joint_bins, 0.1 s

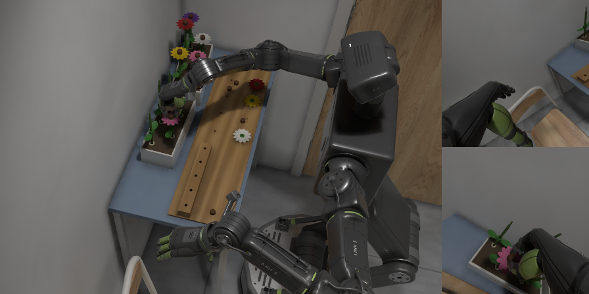R joints 69 23 -60 90 41 -85 56, 591 -68 953, -1 10 -100, 100 -1 -1, 4, tips 16 33 124, 20 59 126, 7 44 65, -10 42 58, -22 41 53. L joints 54 104 -38 116 93 -66 19, 382 448 1071, 0 0 -100, -100 0 0, 96, tips 15 12 123, 21 -106 124, 4 -106 125, -13 -107 122, -28 -104 102. Torso joints 396. Base. Camera 221 992 2254, 11 -60 -80, -97 -25 5

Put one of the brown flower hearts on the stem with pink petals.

128 128 128 128 128 128 128 0 127 118 132 127 138 132 128 128 128 128 128 127 128 128 128 128 128 128 128 128 128 128 255 128 128 128 128 128 128 128 128 128 128 128 128 128 128 128 128 128 128 128
